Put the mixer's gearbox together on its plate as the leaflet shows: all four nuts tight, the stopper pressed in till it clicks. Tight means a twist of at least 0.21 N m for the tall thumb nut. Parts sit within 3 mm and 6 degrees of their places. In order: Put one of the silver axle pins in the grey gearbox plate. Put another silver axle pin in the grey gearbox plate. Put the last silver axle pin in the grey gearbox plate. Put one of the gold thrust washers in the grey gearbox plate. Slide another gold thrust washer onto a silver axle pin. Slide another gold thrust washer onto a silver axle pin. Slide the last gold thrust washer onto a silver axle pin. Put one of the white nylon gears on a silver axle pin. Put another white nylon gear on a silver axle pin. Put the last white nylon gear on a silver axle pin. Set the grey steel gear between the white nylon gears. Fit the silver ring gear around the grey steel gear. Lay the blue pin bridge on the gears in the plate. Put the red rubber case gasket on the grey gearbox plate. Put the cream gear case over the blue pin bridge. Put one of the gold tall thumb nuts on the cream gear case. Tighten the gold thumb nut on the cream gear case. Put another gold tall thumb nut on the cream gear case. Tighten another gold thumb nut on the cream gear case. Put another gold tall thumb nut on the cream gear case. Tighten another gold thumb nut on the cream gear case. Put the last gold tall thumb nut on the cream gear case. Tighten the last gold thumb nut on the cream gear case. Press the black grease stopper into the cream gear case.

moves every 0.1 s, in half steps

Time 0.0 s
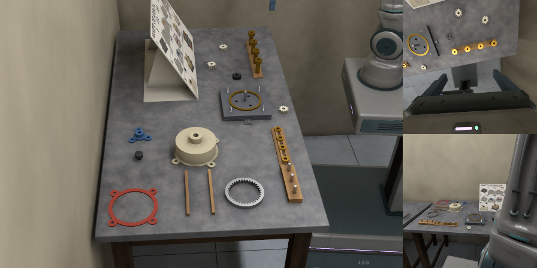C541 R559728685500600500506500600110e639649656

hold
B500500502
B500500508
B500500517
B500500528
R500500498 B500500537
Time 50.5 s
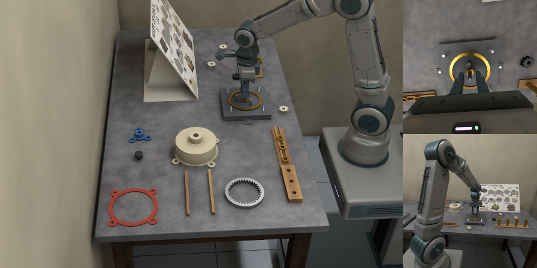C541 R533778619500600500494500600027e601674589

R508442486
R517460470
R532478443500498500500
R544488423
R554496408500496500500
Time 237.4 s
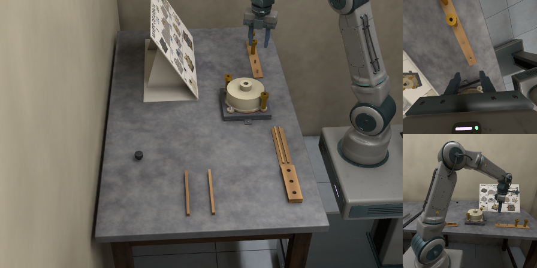C541 R547760669499600499597501478045e599678601

R498502618502452499500
R499502620502452499500
R499504620502450499500
R498510618500450500500
R498516614500452500500
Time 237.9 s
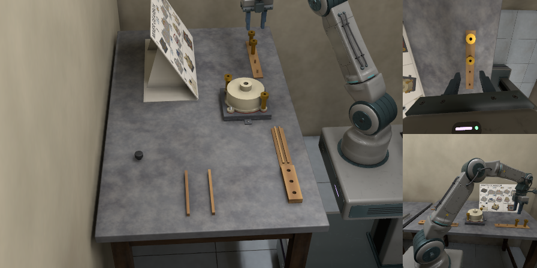C541 R547760696500600500599500516045e590692624

R498528602501458502500
R499536583503466501500
R498538549503480501500
R498532522
R499522503
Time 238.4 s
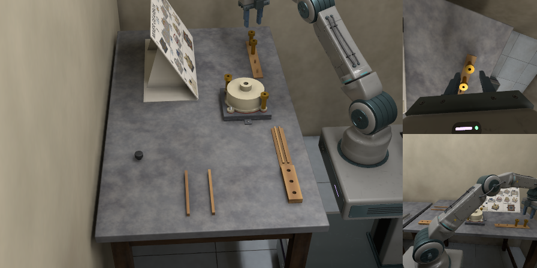C541 R546769716500600500590500544045e588706639

R500514500500500500500
hold
hold
hold
hold
hold
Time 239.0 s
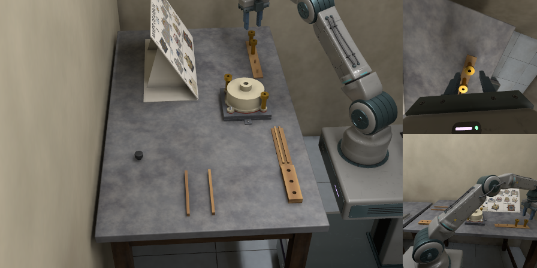C541 R546771716500600500590500544045e587706639

R499518498
R497534499
R498540501
R498530501
R500520500
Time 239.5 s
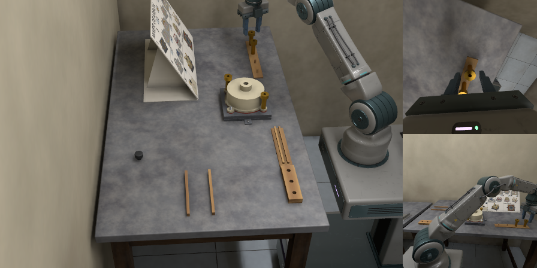C541 R546778716500600500590500544045e587707639

R500512500
R500506500
hold
hold
hold
R500500500500500500460
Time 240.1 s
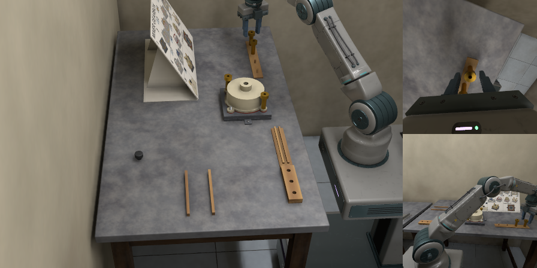C541 R546779716500600500590500544044e587708639

R500500500500500500460
R500500500500500500470
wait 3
R500478500
R502454499
R501434497500498500500
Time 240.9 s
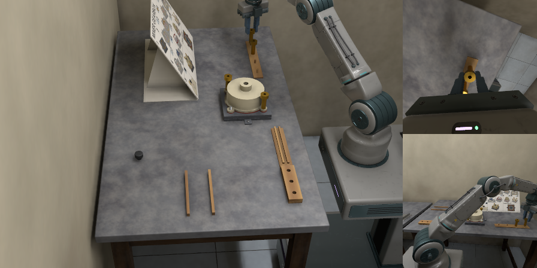C541 R546775716500600500590500544026e587707639

R501430490500490500500
R500436468500466500500
R500444443500442500500
R500456422500424500500
R501466417500416500500
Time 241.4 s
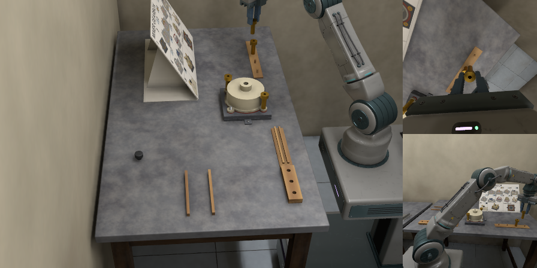C541 R546761708500600500574500567026e591697631

R502476414499412498500
R502482414499410498500
R499486413500410500500
R502488414500412500500
R502488414500412500500
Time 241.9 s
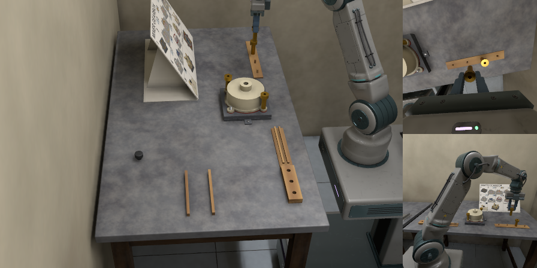C541 R546756684500600500499500600026e600683616

R500490415499410498500
R502490414499410498500
R502490414500412500500
R502490414498412501500
R499490413497412499500
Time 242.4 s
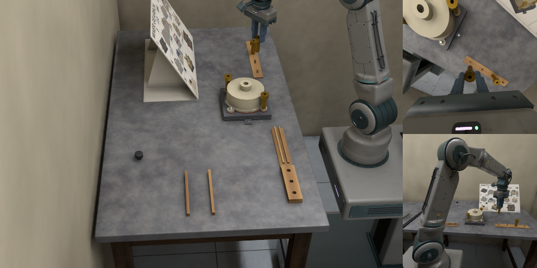C541 R547754663500600500429500570026e609675603

R500492415499410498500
R500496415500410500500
R502502414500412500500
R501512417500414500500
R501524428500426500500
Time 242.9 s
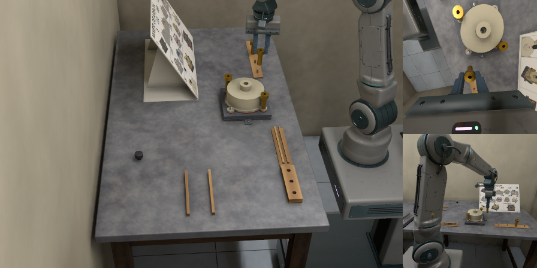C541 R547754641500600500400500500026e615671591

R501534444499442498500
R500546468497466499500
R499554489
R500550500
R500536500
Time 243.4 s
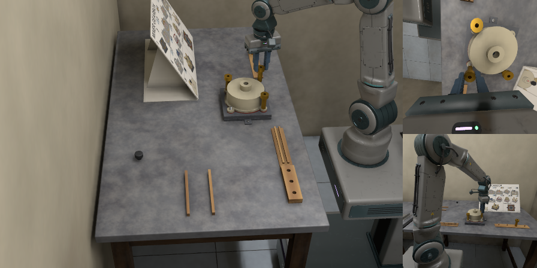C541 R547764634500600499404500472026e615671590

R502520499
R500512500
hold
hold
hold
hold
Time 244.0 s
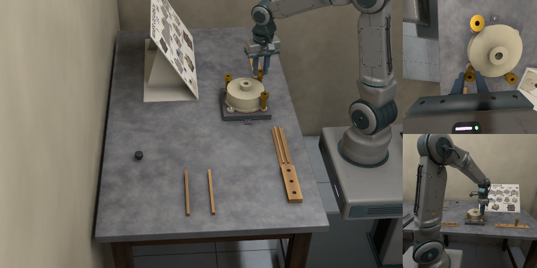C541 R547769634500600499404500473026e614672591

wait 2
R500502500502500499500
R500504500
R499508498
R499510498
R502512499
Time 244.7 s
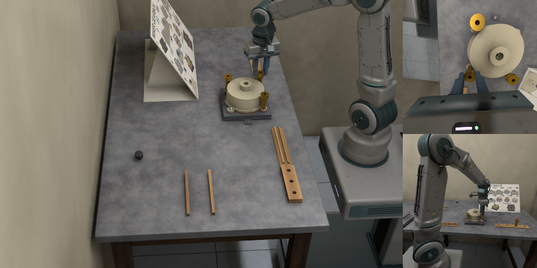C541 R547770634501600500404501473026e613672592

R502510499
hold
hold
R499502498500508500500
R499502498500524500500
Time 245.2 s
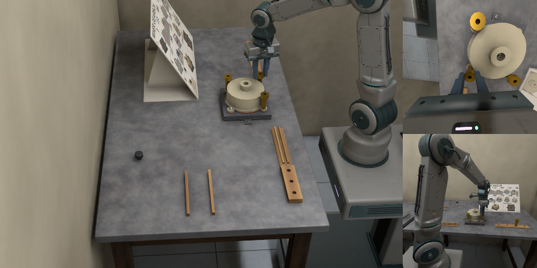C541 R547771634501600500403501474026e613672592

R499502498500560500500
R499502498500592500500
R499502498500610500500
R499502498500614500500e501500502
R501502497500616500500
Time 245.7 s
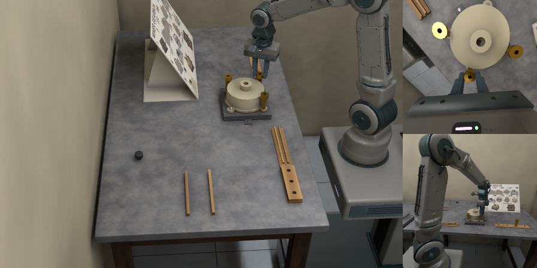C541 R547771634501600500411501547026e613672592

R501502497502616499500
R501502497502616499500
R501502497502614499500
R501502497502614499500
R501502497503614501500
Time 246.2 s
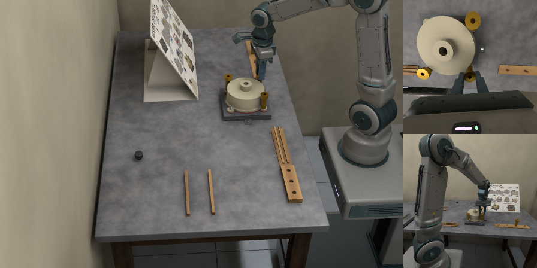C541 R547771634501600500491500600026e612672591

R501502497503616501500
R501502497500616500500
R501502497500616500500
R501502497502614499500
R501502497502614499500
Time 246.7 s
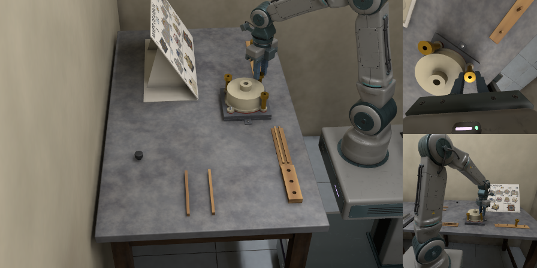C541 R547771634501600500578500562026e611672590

R501502497502616499500
R501502497502616499500
R501502497502614499500
R501502497502614499500
R501502497500616500500
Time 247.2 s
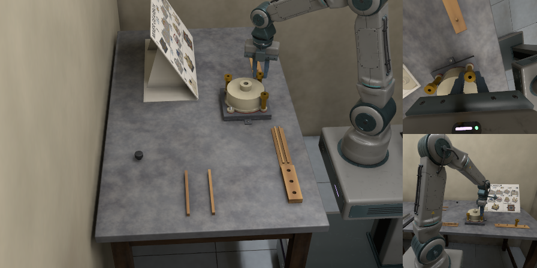C541 R547771634501600500595499468026e611672589

R501502497500616500500
R499502498502610499500
R499502498502584499500
R499502498500558500500
R499502498500542500500
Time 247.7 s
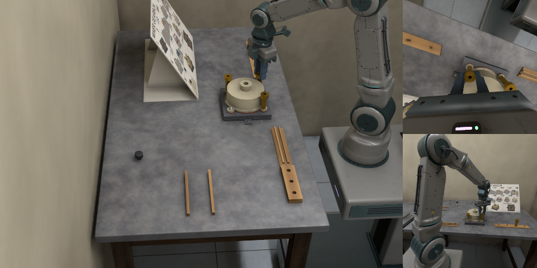C541 R547771634501600500543499410026e610672588

R499502498500540500500
R499502498500538500500e505500504
R499502498500542500500
R499502498500568500500
R499502498502588499500
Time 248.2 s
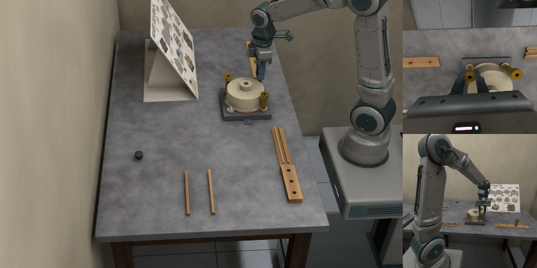C541 R547771634501600499504499400026e610672589

R499502498502566499500
R499502498502530499500
hold
hold
R500500500500500500500
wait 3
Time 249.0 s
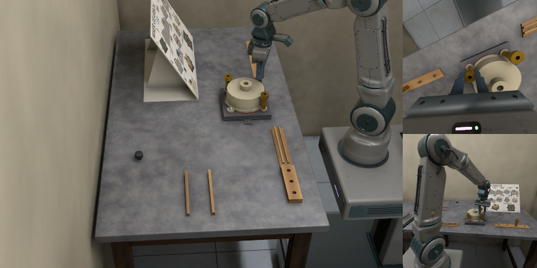C541 R547771634501600499474500404026e610672588

R499500498500490500511
R499502498500474500500
R499502498500438500500
R502500499500404500500
R500500500500384500500
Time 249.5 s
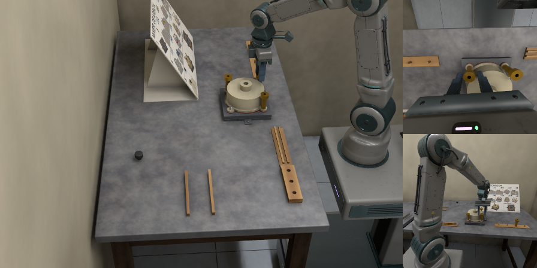C541 R547772633501600500512500401037e610672589

R500500500500380500500
R500500500497380499500
R501500502497382499500
R500500500498382501500
R500500500500380500500
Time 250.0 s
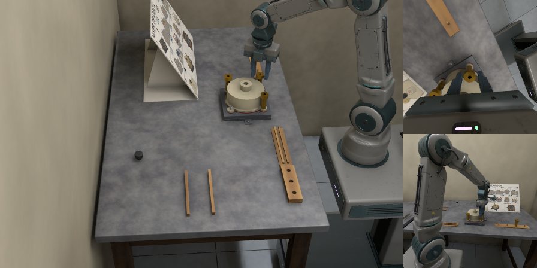C541 R547772634501600500592499460037e611672589

R500500500500380500500
R500500500499380498500
R500500500497382499500
R500500500497382499500
R500500500498380501500
